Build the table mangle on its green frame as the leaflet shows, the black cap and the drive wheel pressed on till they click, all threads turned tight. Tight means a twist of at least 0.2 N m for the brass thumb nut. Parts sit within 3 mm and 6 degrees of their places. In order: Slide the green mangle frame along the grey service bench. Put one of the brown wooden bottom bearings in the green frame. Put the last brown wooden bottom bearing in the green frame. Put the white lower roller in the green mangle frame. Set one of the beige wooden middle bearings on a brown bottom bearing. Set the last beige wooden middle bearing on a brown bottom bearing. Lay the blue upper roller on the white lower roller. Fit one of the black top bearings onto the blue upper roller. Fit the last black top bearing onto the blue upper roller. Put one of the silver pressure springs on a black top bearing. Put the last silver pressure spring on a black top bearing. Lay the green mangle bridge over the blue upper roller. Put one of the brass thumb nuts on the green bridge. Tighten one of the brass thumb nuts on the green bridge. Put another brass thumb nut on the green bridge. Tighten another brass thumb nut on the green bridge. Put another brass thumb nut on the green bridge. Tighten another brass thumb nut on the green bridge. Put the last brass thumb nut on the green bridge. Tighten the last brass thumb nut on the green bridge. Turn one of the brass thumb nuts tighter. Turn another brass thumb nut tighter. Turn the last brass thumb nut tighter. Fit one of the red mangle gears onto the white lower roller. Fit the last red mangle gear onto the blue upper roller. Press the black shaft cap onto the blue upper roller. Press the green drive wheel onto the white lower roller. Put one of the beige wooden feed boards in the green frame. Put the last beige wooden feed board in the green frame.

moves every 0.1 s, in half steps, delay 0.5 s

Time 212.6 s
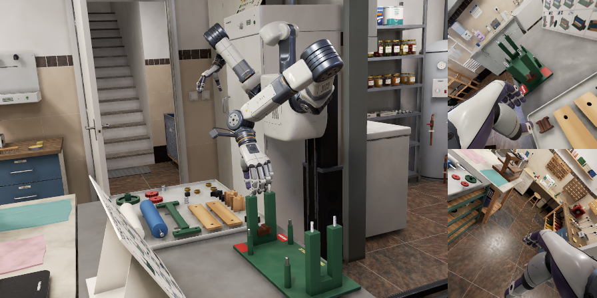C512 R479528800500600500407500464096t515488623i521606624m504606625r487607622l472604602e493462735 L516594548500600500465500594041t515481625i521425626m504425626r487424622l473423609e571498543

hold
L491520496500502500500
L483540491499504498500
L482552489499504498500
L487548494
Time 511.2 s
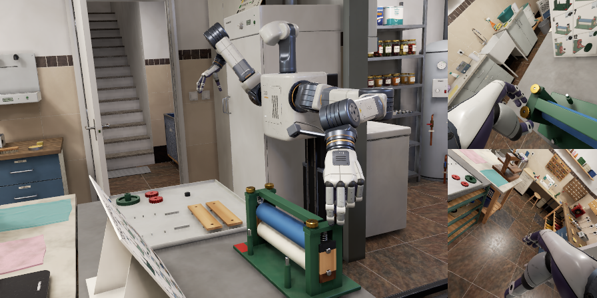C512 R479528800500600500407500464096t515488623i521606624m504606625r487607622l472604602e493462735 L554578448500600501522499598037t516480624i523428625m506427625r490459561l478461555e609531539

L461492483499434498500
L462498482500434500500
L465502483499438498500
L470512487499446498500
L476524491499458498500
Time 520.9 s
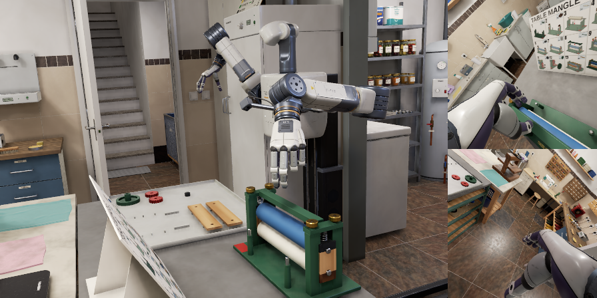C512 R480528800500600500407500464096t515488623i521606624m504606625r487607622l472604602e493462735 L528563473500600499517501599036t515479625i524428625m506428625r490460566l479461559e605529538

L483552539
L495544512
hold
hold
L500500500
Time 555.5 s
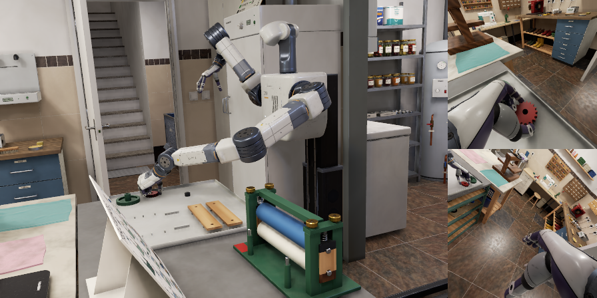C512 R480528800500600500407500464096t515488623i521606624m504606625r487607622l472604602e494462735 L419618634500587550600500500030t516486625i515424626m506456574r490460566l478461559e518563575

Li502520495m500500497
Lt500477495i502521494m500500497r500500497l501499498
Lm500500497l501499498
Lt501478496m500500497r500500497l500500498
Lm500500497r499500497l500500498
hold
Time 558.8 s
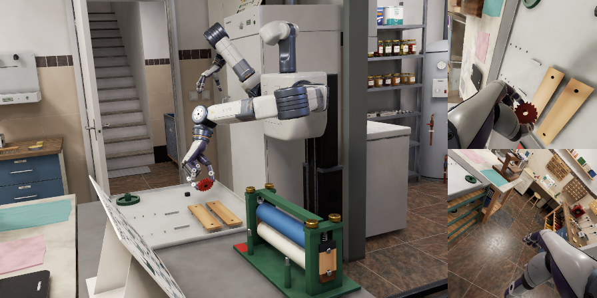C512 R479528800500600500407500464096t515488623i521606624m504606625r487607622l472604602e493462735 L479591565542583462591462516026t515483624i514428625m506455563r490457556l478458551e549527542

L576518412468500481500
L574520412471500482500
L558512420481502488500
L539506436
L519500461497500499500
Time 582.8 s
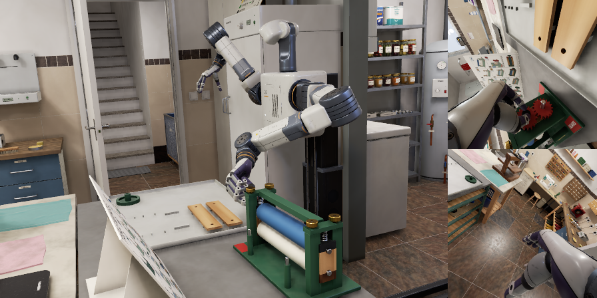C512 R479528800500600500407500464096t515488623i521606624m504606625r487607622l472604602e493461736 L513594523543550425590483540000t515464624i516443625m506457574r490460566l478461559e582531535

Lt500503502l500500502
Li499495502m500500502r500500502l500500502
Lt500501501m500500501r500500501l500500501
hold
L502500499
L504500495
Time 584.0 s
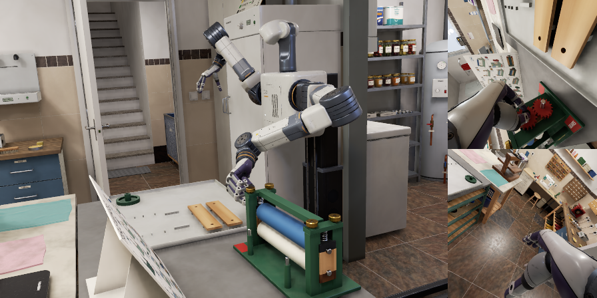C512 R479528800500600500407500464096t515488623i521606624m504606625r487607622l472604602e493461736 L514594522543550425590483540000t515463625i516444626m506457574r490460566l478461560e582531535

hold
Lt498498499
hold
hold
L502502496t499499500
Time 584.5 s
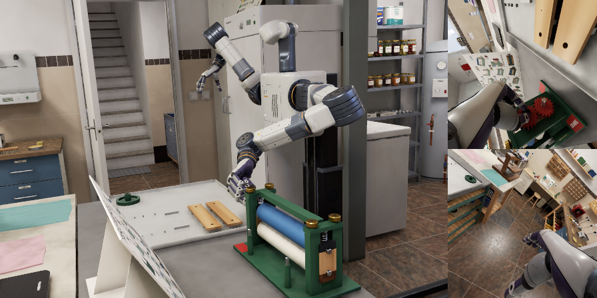C512 R479528800500600500407500464096t515488623i521606624m504606625r487607622l472604602e493461736 L514594520543550425590483540000t516464625i516443626m506457574r490460566l478461560e585530535

L498500504t500500501
L498500504t500502500i500498500
L496498509t500503500
L484488532
L469472559504500502500
L467442558512500509500
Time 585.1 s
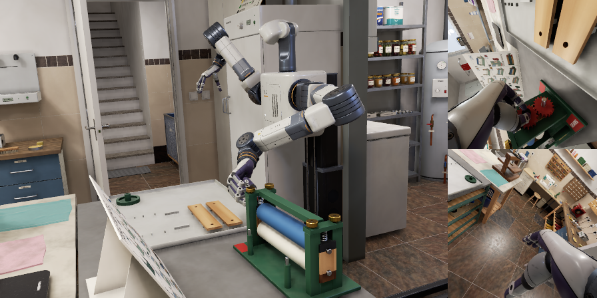C512 R479528800500600500407500464096t515488623i521606624m504606625r487607622l472604602e493461736 L514594520543550425590483540000t516464625i516443625m506457574r490460566l478461560e584530535

L475414540522502518500t499500499i499499500
L487398517529502523500
L494396506531502526500t499500500e566474503
L496400500532500528500
L493404500532502528500
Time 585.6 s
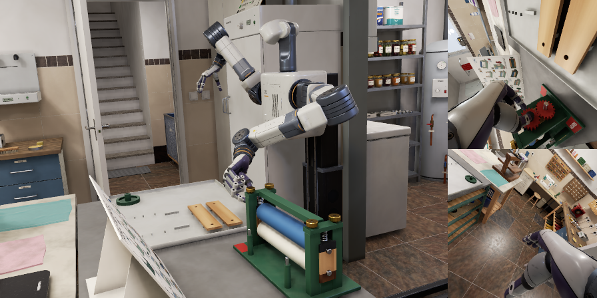C512 R480528800500600500407500464096t515488623i521606624m504606625r487607622l472604602e493461736 L511591528543551425590484540003t516467625i516441625m506457574r490460566l478461560e579530535

L493410500533502525500
L492416498531502526500
L495420499531502526500
L496426498531502526500
L496438498526500522500
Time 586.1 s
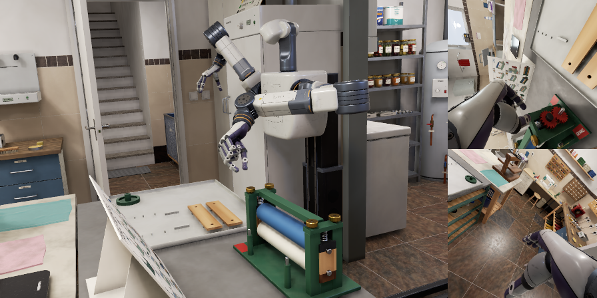C512 R480528800500600500407500464096t515488623i521606624m504606625r487607622l472604602e493461736 L507568532529575440593493536003t515467625i516441625m506457574r490460566l478461560e590524535

L495452499520500519500
L497472499511500512500
hold
hold
hold
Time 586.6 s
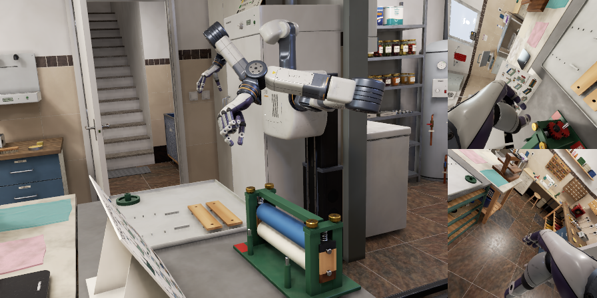C512 R480528800500600500407500464096t515488623i521606624m504606625r487607622l472604602e493461736 L505549533510592462594503534003t515467625i516441625m506457574r490460566l478461560e600524537

R501466506518502495500t500505501i500495501m500494500r500494500l500496502
R502430515538504490500t500512501i500488501m500488500r500488500l500491505
R502394520557506483500i500486501m500488500r500488500l500492504
R502380520567508480500t500513500i500488500m500488500r500488500l500494503
R500372521571508480500t500512500i500489500m500488500r500488500l501492503
R496372516573508479500t500513500i500489500m500488500r500488500l501492503e481530411
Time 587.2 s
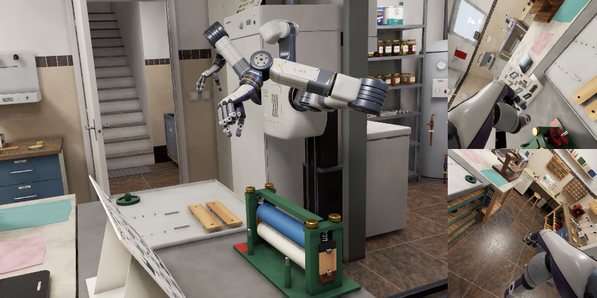C512 R479528800500600500407500464096t515488623i521606624m504606625r487607622l472604602e493461736 L504545533504595468594507534003t515467625i516441625m506457574r490460566l478461560e602524537

R487370498573506479500t500513500i500489500m500488500r500488500l500490502e472546410
R477366476572504477500t500511500i500489500m500488500r500488500l500487500e446576418
R467366454572500477500t500504500i500498500m500499500r500494500l500491500e422604441
R457366442573500474500t501517497i500491498m500496499r500496500l500493499e415620464
R450376429573498474500t500502500i500498500m500497500e419626484
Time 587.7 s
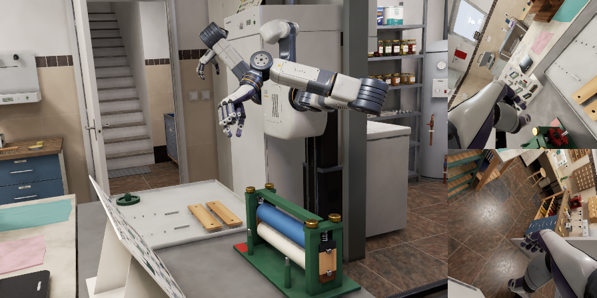C512 R481504806514590542407526475068t515505624i521588626m504589625r488589622l472594607e489463717 L504545532504595468594507534003t515467625i516441625m506457574r490460566l478461560e602524537

R447384420571500475500t500503500i500496500m500497500e428624502
R444396407568498475500t501514497i500490499m500493499r500499500e438618520
R440404396567498476500t500497500i500501500m500499500e447606537
R437416386564498475500t500495501i500503500e457594550
R435424383565498477500e465582559
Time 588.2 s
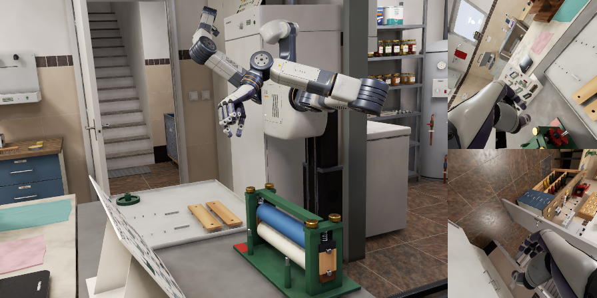C512 R477474803527552581413549498043t515518624i521576626m504577625r488575622l473578609e476482700 L504545533504595468594507534003t515467625i516441625m506457574r490460566l478461560e602525537

R433438379562500476500e476568546
R432448378562500476500e485558522
R433458372563500478500e491554508
R435464367563500478500e494550501
R434476365563500478500e496552500
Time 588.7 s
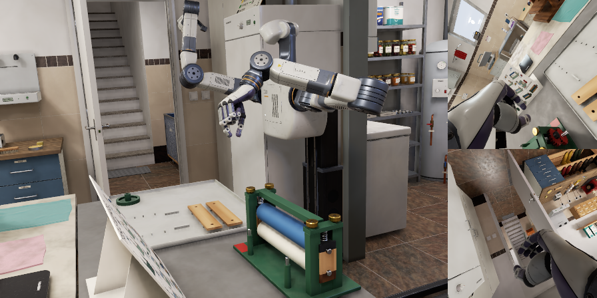C512 R462443779530488595425558531031t515525624i521571625m504572625r488573622l473576609e462508705 L504545533504595468594507534003t515467625i516441625m506457574r490460566l478461560e602525537

R434484365562502480500e498552501
R434494365565502481500e498550501
R436500364565502481500e499546505
R439510362565504481500e499544510
R441518361566504483500e499542519
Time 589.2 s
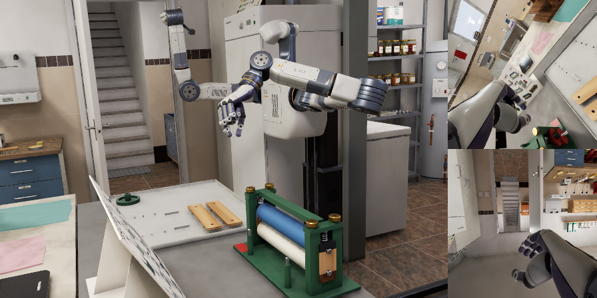C512 R445429748523438575435548559037t515521625i521573625m504573625r488573622l473576609e458522710 L504545533504595468594507534003t515467625i516441625m506457574r490460566l478461560e602525537

R442526363567504484500
R443532364567504484500
R448540369567504484500
R453542377564504486500
R468530419543504491500e499510522 L500500500
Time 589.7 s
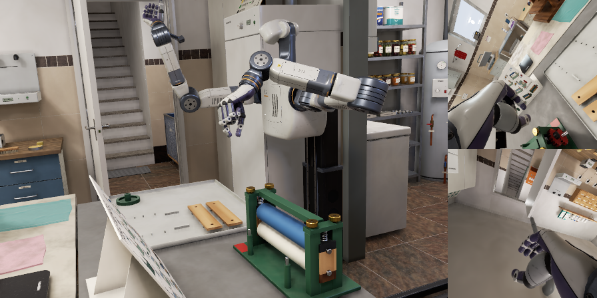C512 R429426713510406533442521579037t515521625i521573625m504573625r488573622l473576609e458534711 L504545533504595468594507534003t515467625i516441625m506457574r490460566l478461560e602525537

R486514464
R498500497504500500500
hold
R502498503
R493512476513500499500
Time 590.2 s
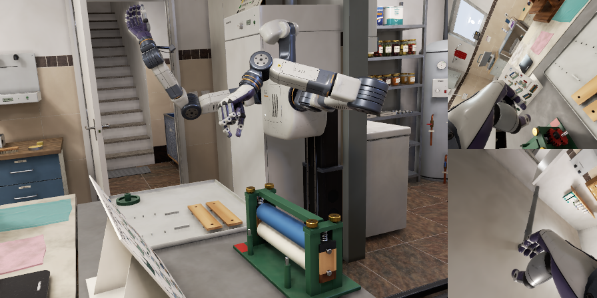C512 R415434679498402479446484582037t515521625i521573625m504573625r488573622l473576609e458542715 L504545533504595468594507534003t515467625i516441625m506457574r490460566l478461560e602525537

R475536429536502495500
R461560391557504490500
R455574378566504490500e499504526
R457584382567502489500
R462590386567502489500
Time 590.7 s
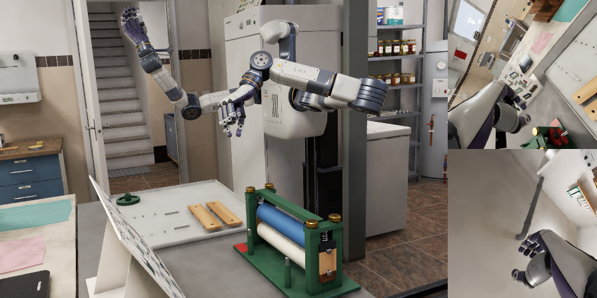C512 R413436674496405470446477581037t515521625i521573625m504573625r488573622l473576609e458542717 L504545533504595468594507534003t515467625i516441625m506457574r490460566l478461560e602525537

R465598391567502489500
R467606394568500491500
R471614401568500491500e498492517
R475620408568500491500e498492513
R477626416567500489500e498490508
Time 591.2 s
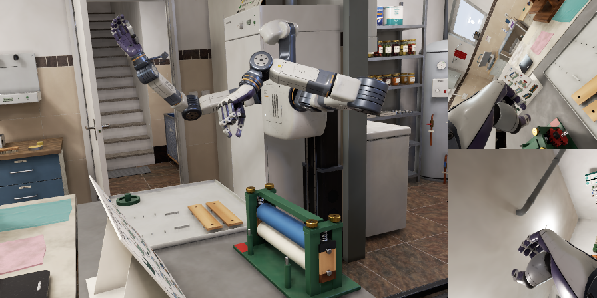C512 R405450650490425435445450566037t515521625i521573625m504573625r488573622l473576609e458543721 L504545533504595468594507534003t515467625i516441625m506457574r490460566l478461560e602525537

R481628423566498490500e498486504
R487634429566498490500e495464507
R491640436566496490500
R494644446567496489500
R494648457567498489500
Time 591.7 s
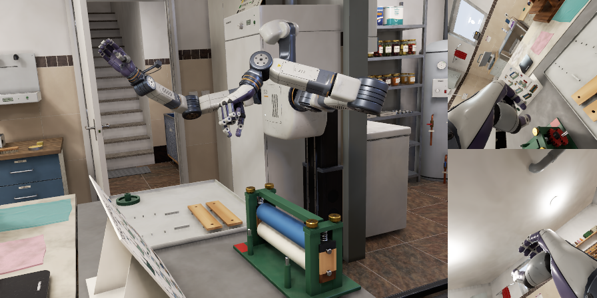C512 R397478624485471405440427532037t515521625i521573625m504573625r488573622l473576609e458543724 L504545533504595468594507534003t515467625i516441625m506457574r490460566l478461560e602525537

R496648470567500489500
R501650481567498489500
R502650492570498490500
R505652501572498489500
R508648514573500490500
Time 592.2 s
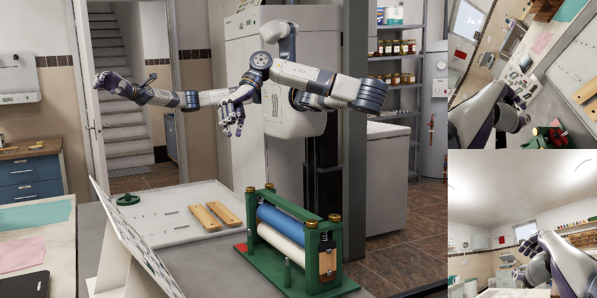C512 R395512607488525404433427490037t515521625i521573625m504573625r488573622l473576609e457533725 L504545533504595468594507534003t515467625i516441625m506457574r490460566l478461560e602525537

R510644529576502491500e520468431
R509634543577502493500e515494441
R508626553578504495500e505524453
R507620552569504495500e500548463
R505616541551504496500e495566471
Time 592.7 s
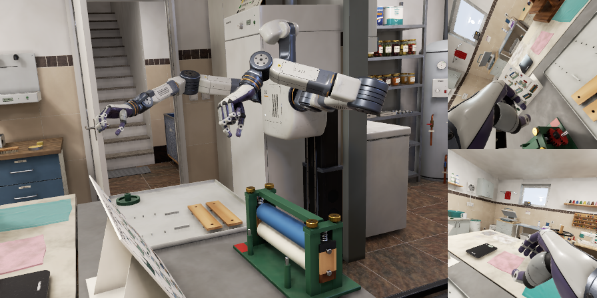C512 R396550604494573432428450453037t515521625i521573625m504573625r488573622l473576609e459512716 L504545533504595468594507534003t515467625i516441625m506457574r490460566l478461560e602525537

R503608526533502497500e495574480
R503590512e494572494
R502560503e495554499
Re496530500
R500508500
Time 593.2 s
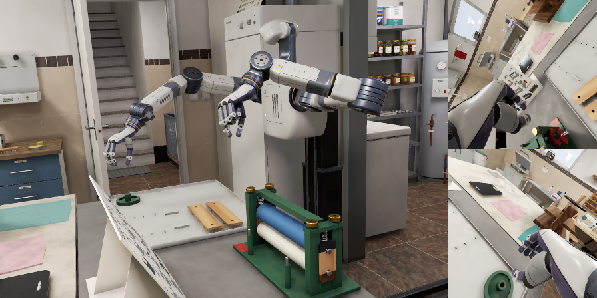C512 R398583616499599486424490435037t515521625i521573625m504573625r488573622l473576609e461512703 L504545533504595468594507534003t515467625i516441625m506457574r490460566l478461560e602525537

hold
hold
R502522496
R505542493e501538495 Le502500499
R507554492
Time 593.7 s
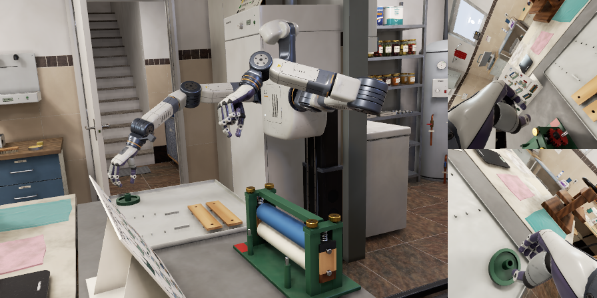C512 R398602620500600500424500435037t515521625i521573625m504573625r488573622l473576609e460526701 L504545533504595468594507534003t515467625i516441625m506457574r490460566l478461560e602525537

R503550494
R501544497
R502538499
R501524502
hold
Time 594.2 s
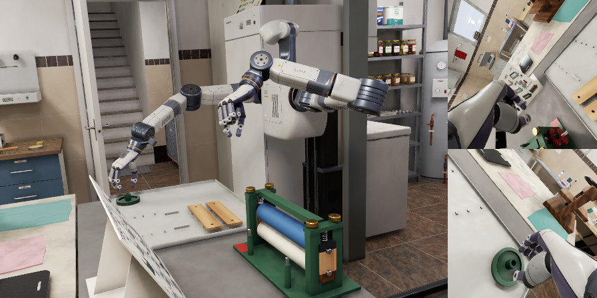C512 R399606619500600500424500435037t515521625i521573625m504573625r488573622l473576609e460529700 L504545533504595468594507534003t515467625i516441625m506457574r490460566l478461560e602525537

hold
R500502500
hold
Rt500506500i500496500m500495500r500495500l500494500
hold
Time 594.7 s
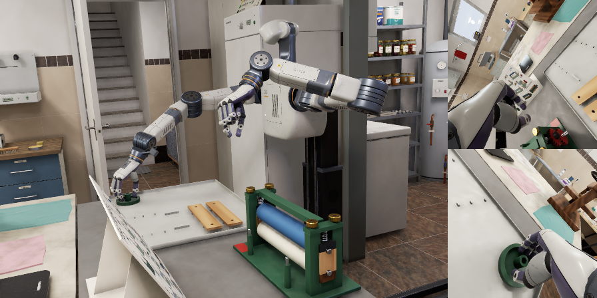C512 R399615618500600500424500435037t515521625i521573625m504573625r488573622l473576609e461537698 L504545533504595468594507534003t515467625i516441625m506457574r490460566l478461560e602525537

Ri500496500m500495500r500495500
Rt500505500i500496500m500495500r500495500l500495500
Rt500504500i500496500m500495500r500495500l500495500
Rt500505500i500496500m500495500r500495500l500495500
Rt499500500i500496500m500495500r500495500l500495500
Ri500496500m500499500r500495500l500496500
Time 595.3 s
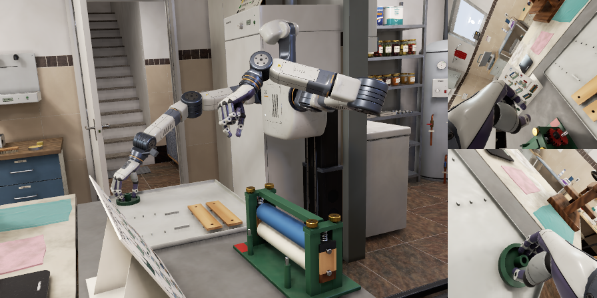C512 R399615618500600500424500435030t515525625i521570625m504569625r488570622l473571609e461537698 L504545533504595468594507534003t515467625i516441625m506457574r490460566l478461560e602525537

Ri500496500r500495500l500496500
R500500500i500496500m500501499r500494500l500496500
Rr500494500l500496500
Rt501515496i500495498m500496499r500499500l500498500
Rt503525492i499489496m500493498
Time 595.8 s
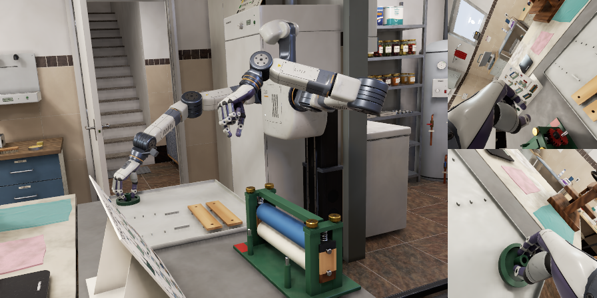C512 R399615618500600500424500435020t515529625i521564625m504563626r488563622l473564609e461537698 L504545533504595468594507534003t515467625i516441625m506457574r490460566l478461560e602525537

Rt502518495i499493497m500494499
Rt502519494i499491497m500494498
Rt502521492i499489496m501492497
Rt503523491i500488495
Rt503524491i500486495m501491496r500499500l500499500
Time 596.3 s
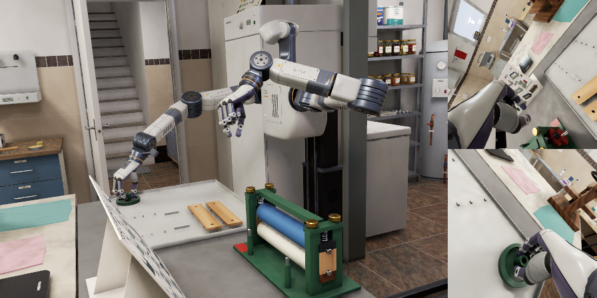C512 R399615618500600500424500435018t515529625i521561625m504563625r488555622l473558609e461537698 L504545533504595468594507534003t515467625i516441625m506457574r490460566l478461560e602525537

hold
Ri498487496
hold
Li500499501
Lt500505501i500492502m500500504
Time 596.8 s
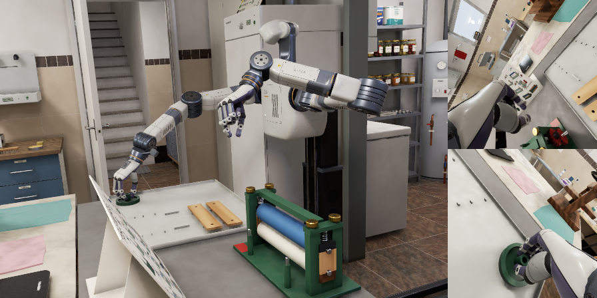C512 R400615618500600500424500435015t515532624i521561625m504563625r488557622l473558609e461537698 L504545533504595468594507534003t515467625i516441625m506457574r490460566l478461560e602525537

Lt499518502i499478502m499496521
Lt500534501i504466501m498473543
Lt500539498i505465498m499448545
Lt501529496i504476497m500447528
Li505487497m502461508
Lm502482500
hold
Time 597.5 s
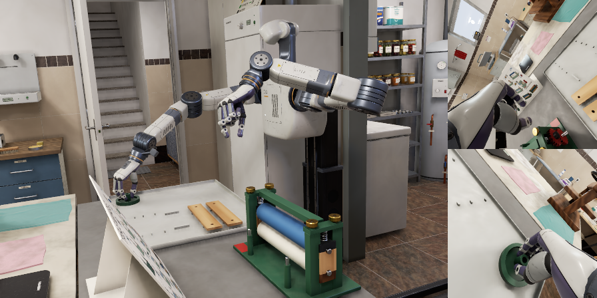C512 R399615618500600500424500435014t515532624i521560625m504562625r488556622l473557609e461537698 L504545533504595468594507534021t515477626i515427628m505456588r490460566l478461560e602525537

hold
Rt502527489i499485494m501489496
Rt503530487i499484493
Rt503533486i499482493m501488495
Rt503527489i500485494m501489495
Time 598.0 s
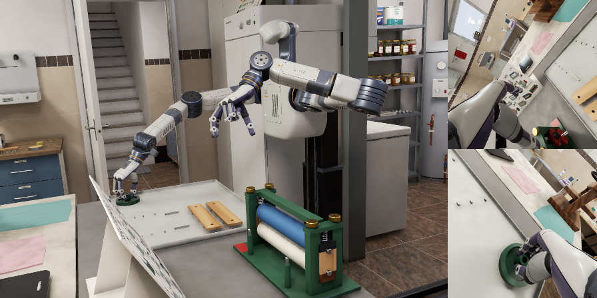C512 R399615618500600500424500435014t515532624i521560625m504562625r488556622l473557609e461537698 L504545533504595468594507534096t515512623i523395624m506395626r490460566l478461560e602525537

Rt502523492i500487496m501490496
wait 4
R504460500502502499500 L493500511505488493500
R513420502504510495500 L485500522508478486500e445466492
R533390509510530485500t502524490i498486494m501489495 L478500531511470480500
R556392516515550473500t502527488i498484493m501487494e500418500 L480498534511466480500
R574402520517560465500t503530487i498483493e506430494 L482500533513464479500
R576412521518564462500t503532486i499482493m501486494e512438489 L481502532513466479500
R577420522514566460500i499482492 L481502532514466480500
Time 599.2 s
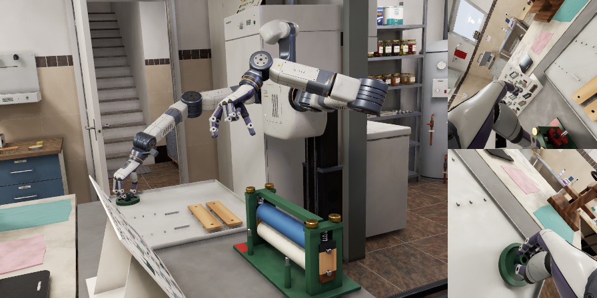C512 R400614619501600500423501436014t515532624i522560626m504563626r488556622l473557609e461536698 L504545533506595469593506536096t515512623i523394624m506394625r490460566l478461560e601524537

R577426522510566457500m501486493 L479504533514466480500
R577432525503564457500 L481504532517466481500
R577436530498564457500 L481504532517466481500
R578442531494566457500e494468550 L481504532518466483500e445468517
R578446531491564457500t505530487m501484493e492472562 L482504533519466485500e455458521
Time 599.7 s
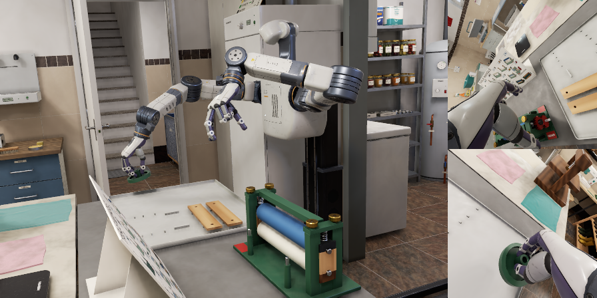C512 R413591622522597506408523469014t515533624i521560625m504563626r488556622l473557609e461518700 L500545541528595484579486559096t515512623i523394624m506394625r490460566l478461560e582515536

R574454529487560461500e492478571 L484502532520466486500e462454522
R568462526486554467500m501482492e493486576 L485504530520466486500e465458523
R556470521487544473500e495492567 L485506530520466486500e467460523
R541478516490532478500e498496552 L485506530521466488500e470472520
R524488509492520486500e499498531 L485508530522466490500e473490513
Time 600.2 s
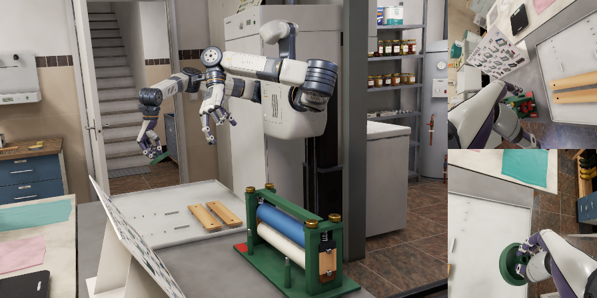C512 R432576628552584487418554518013t513534624i523559625m504565626r488556622l473557609e462509705 L496546550544589507556466576096t515512623i523394624m506394625r490460566l478461560e566509539

R511494503496508493500t507529487i497483493 L485510527523466492500
L486510529523466492500
L486510529524466493500
R500496500 L487510530524466493500
L487510530523466496500
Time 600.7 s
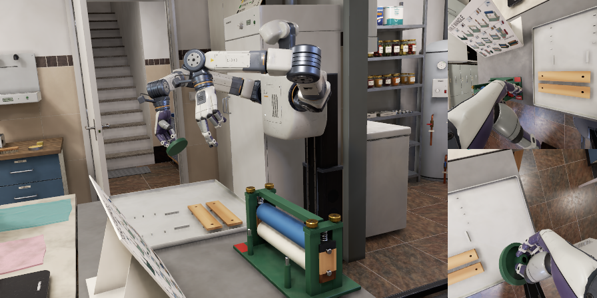C512 R446567632559568457444573539013t513534624i523559625m504565626r488556622l473557609e460505721 L493547557549581532531450581096t515512623i523394624m506394625r490460566l478461560e558499545

L488510532524466498500
L488510532524466498500
R500498500t501530486 L489512529525466499500
L489512529525466499500
L490512531526466501500e521514488
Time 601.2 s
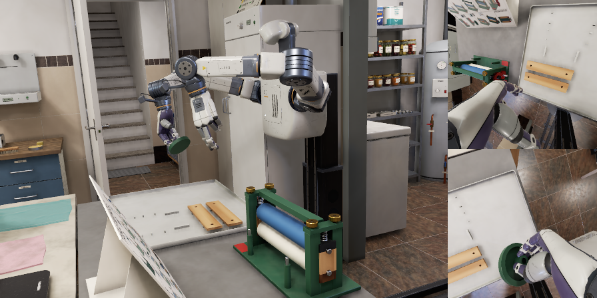C512 R449567632560565452450576541013t517534624i520560625m504563626r488556622l473557609e460505723 L488549566540568562502432573096t515512623i523394624m506394625r490460566l478461560e553502545

Rt500529487 L489512534524466502500e523518487
L489514534524466505500e529528483
L491514533524468505500
Rt499529487 L496508521515478503500
hold
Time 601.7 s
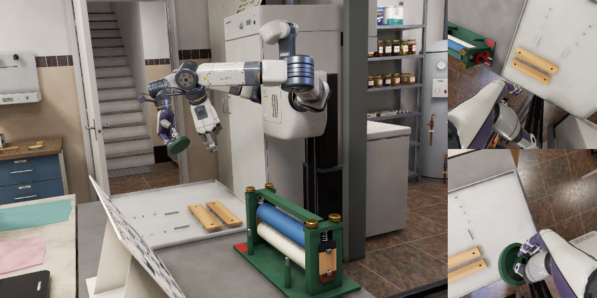C512 R448567632560564452450576541012t518534624i520560625m504562625r488556622l473557609e460505723 L484551575520553583482419556096t515512623i523394624m506394625r490460566l478461560e554507543

hold
L500500500
hold
hold
Rt498529487m501484492
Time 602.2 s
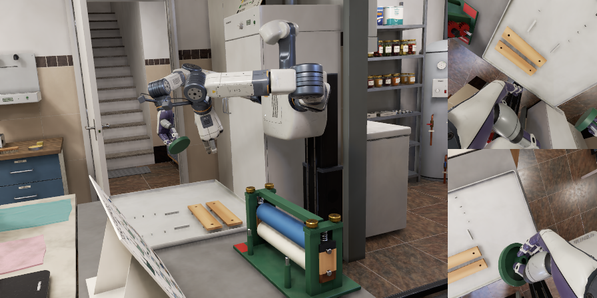C512 R448566632560564452450576541012t517534624i520560625m504562625r488556622l473557609e460505723 L481553582496536593472410534096t515512623i523394624m506394625r490460566l478461560e559512540

L500502504503496501500
L496506516509486504500
L493512527517474506500
L491514533523468508500
Ri500483494m500482491 L492516534524466509500
